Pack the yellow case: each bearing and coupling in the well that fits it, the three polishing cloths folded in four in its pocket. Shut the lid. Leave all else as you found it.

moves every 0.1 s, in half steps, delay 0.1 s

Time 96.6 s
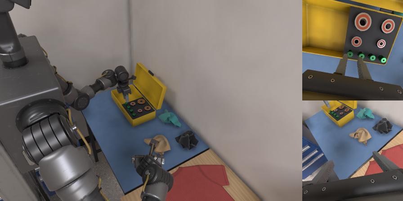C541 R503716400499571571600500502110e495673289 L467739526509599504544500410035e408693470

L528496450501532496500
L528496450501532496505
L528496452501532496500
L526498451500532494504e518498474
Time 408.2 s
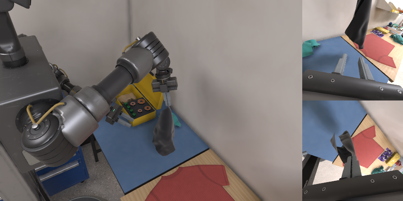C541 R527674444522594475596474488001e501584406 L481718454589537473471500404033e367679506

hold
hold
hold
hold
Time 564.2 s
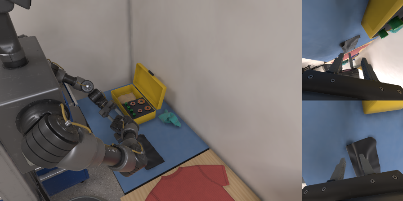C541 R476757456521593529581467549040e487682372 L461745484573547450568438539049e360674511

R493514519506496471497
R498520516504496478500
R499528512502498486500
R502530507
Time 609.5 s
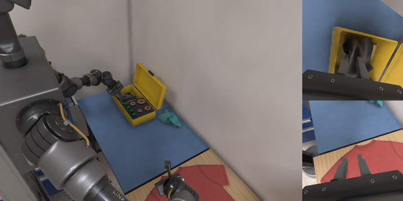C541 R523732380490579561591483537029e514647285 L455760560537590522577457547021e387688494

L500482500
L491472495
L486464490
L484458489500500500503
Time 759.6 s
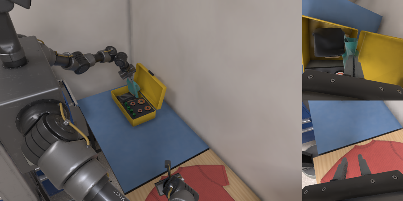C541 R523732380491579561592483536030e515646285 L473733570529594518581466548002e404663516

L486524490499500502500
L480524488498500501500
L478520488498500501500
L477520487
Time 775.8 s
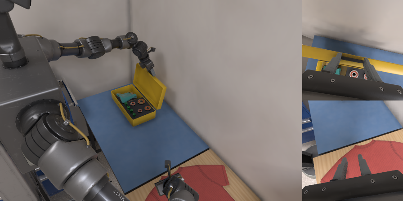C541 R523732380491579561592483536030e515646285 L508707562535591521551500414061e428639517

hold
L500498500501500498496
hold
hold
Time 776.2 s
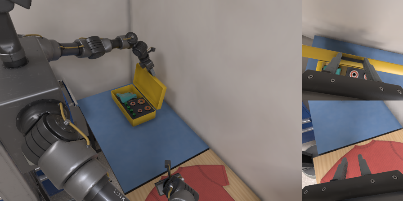C541 R523732380491579561592483536030e515646285 L508707562535591521551500414060e428640517

hold
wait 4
L495496496
L489494493
L484492489501500498500
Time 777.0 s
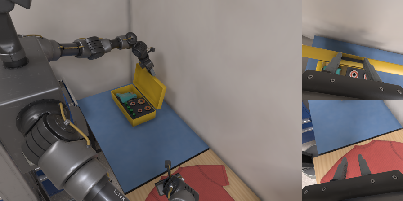C541 R523732380491579561592483536030e515646285 L507706562536591522551500414060e426641518

L479492486
L475492485501500498500
L472492482501502498500
L470492481501502498500
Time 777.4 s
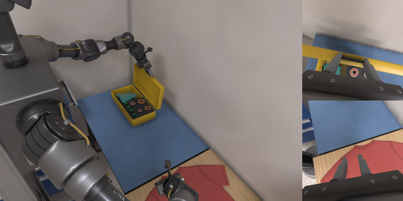C541 R523732380491579561592483536030e515646285 L503705560537590523552500415060e420645520

L466494480501502498500
L465496478501500496500
L463496477501500496500
L463498477501502498500
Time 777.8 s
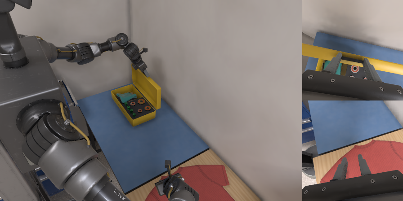C541 R523732380491579561592483536030e515646285 L497705556540589524552500414060e411651521

L465500478501500498500
L463502477501500496500
L463504477501502496500
L463506477501502496500
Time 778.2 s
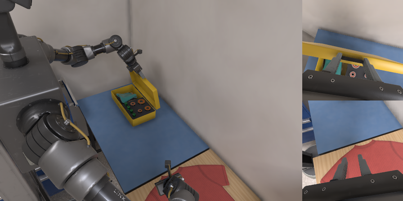C541 R523732380491579561592483536030e515646285 L489705551542587526552500414060e401656522

L465508478501500498500e457512505
L465510478501500498500
L465512478501502496500
L465514478
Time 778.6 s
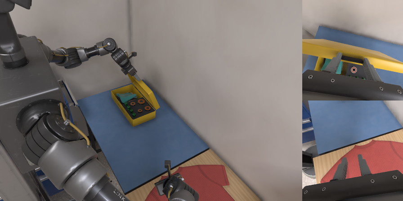C541 R523732380491579561592483536030e515647285 L482707547544585527552500414060e392659523

L465516478501500496500
L466518480501500496500
L466520480501502496500
L468520481503500497500
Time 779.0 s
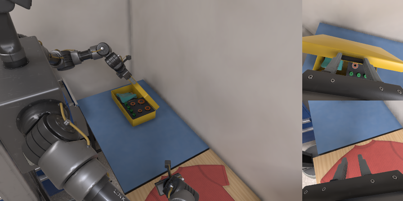C541 R523732380491579561592483536030e515647285 L475711542547583528552500414060e380664521

L470522481
L470524481501500496500
L472526482501502496500
L471528484503500497500
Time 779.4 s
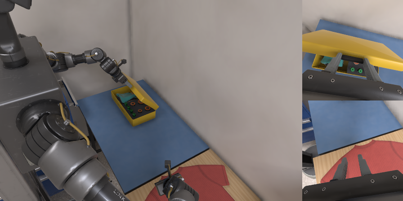C541 R523732380491579561592483536030e515647285 L469715539549582530552500414060e373666520

L473528484503500497500
L473530484501500496500
L475532485503502497500
L477534487503500497500
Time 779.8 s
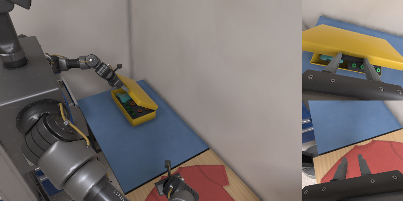C541 R523732380491579561592483536030e515647285 L464722536552579531552500414060e362669516

L478534488501500496500
L478534488501502496500
L480536488503500497500
L482534491
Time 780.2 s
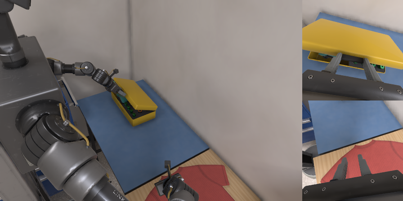C541 R523732380491579561592483536030e515647285 L460729533554577533552500414060e355671512

L484534491501500496500
L488532492
L488532492501500498500
L491526495501500498500
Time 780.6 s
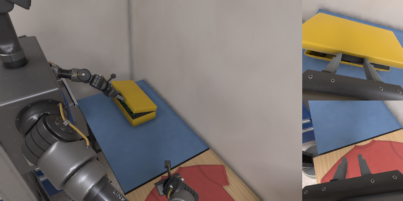C541 R523732380491579561592483536030e515647285 L457735532556575534552500414060e353673510

L491528495501500498500
L493522496
L493522496500500500500
L495520496500500500500
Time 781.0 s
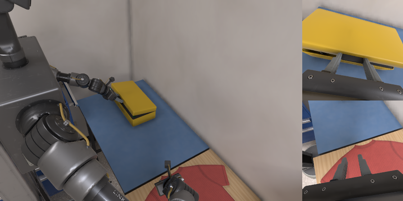C541 R523732380491579561592483536030e515647285 L456740531558574535552500414060e351675507

L497516497
L498508499
L498504499
hold
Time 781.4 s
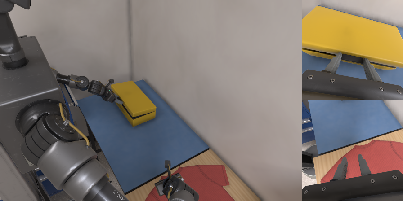C541 R523732380491579561592483536030e515647285 L455742531558573535552500414060e350676505

hold
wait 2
L498506499500502500500
L497512497
L495516496500500500500
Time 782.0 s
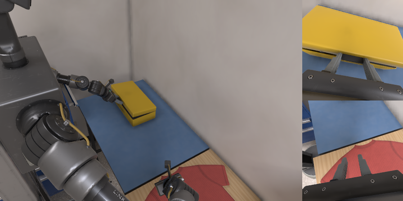C541 R523732380491579561592483536030e515647285 L455743531558573535552500414060e350676505

L495518496500500500500
L495520496
L496518499
L496514499
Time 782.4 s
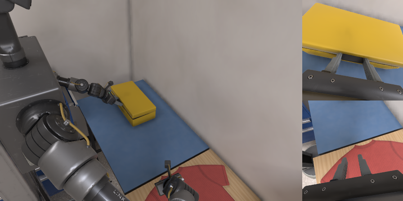C541 R523732380491579561592483536030e515647285 L455746530559572536552500414060e350678503

L498512499500500500500
L498512499
L498510499
L498510499
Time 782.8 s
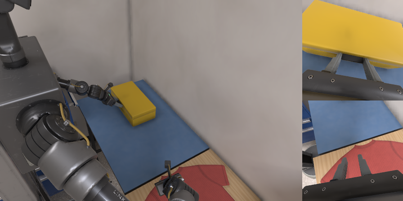C541 R523732380491579561592483536030e515646285 L454748530560571536552500414060e350679502

L498512499
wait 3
L498506499
L498502499
hold
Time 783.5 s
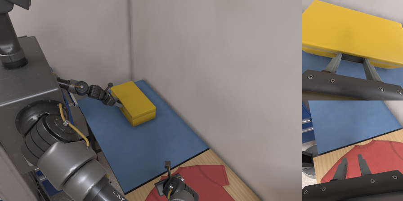C541 R523732380491579561592483536030e515647285 L454748530560571536552500414060e350679502

L498500499499502502522
hold
L500500500
hold
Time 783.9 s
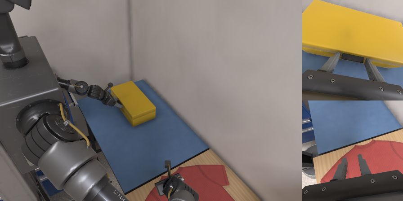C541 R523732380491579561592483536030e515647285 L454749530560572536551500414082e350679502

L500496500500500500508
L489482493
L478464483500500500508e471476515
L473448476497500503500
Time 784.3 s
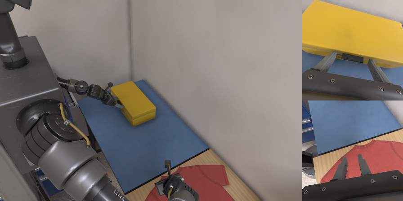C541 R523732380491579561592483536030e515647285 L453746529560572536551500414096e347676503

L480440467493500509504
L494436463490500514500
L503436459489500518504
L509436461488500520500
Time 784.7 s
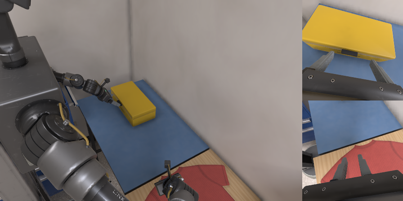C541 R523732380491579561592483536030e515647285 L450734522555577532551499414106e346670509

L509440461488500520500
L507446469491500518500
L503454474492500514504
L501462480492500512500e575472537
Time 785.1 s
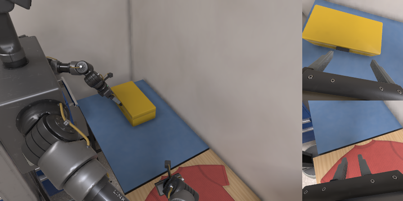C541 R523732380491579561592483536030e515647285 L451722515545585527551500414110e360668516

L500472484495500511500e565466537
L500484492e543474524
hold
hold
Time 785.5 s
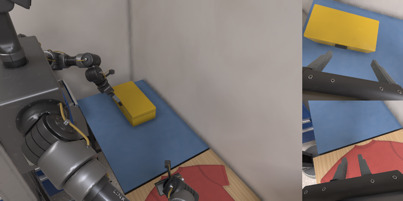C541 R523732380491579561592483536030e515646285 L451717512541588525551500414110e367664521

hold
hold
hold
hold
L502500501
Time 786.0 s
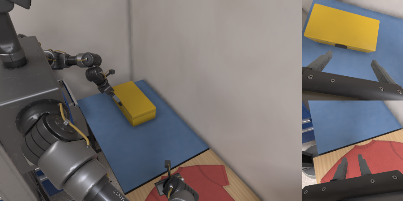C541 R523732380491579561592483536030e515646285 L451717512541588524551500414110e368664521

hold
L500500500
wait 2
R500500500500500500540
R500500500500500500540
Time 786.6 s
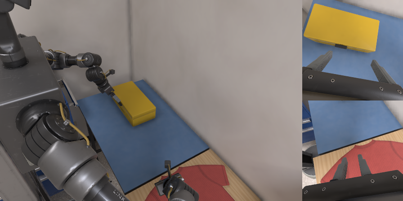C541 R523732380491579561592483536030e515646285 L451717512541588524551500414110e368664521

R500500500500500500540
R500500500500500500540
R500500500500500500540
R500500500500500500538
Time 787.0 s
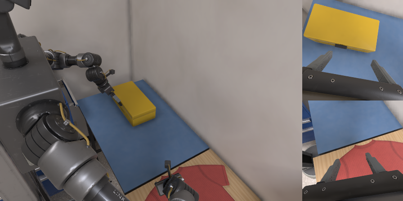C541 R523732380491579561592483536079e515647285 L451717512541588524551500414110e368664521

hold
hold
hold
hold
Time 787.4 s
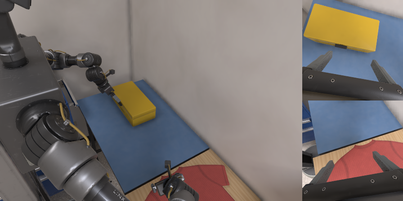C541 R523732380491579561592483536110e515647285 L451717512541588524551500414110e368664521

hold
hold
hold
hold
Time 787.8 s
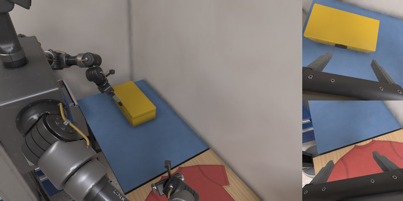C541 R523732380491579561592483536110e515647285 L451717512541588524551500414110e368664521

hold
hold
hold
hold
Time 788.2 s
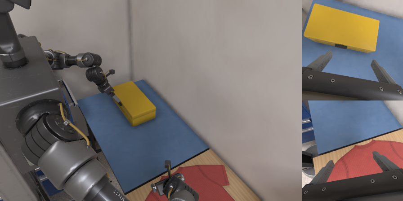C541 R523732380491579561592483536110e515647285 L451717512541588524551500414110e368664521

done
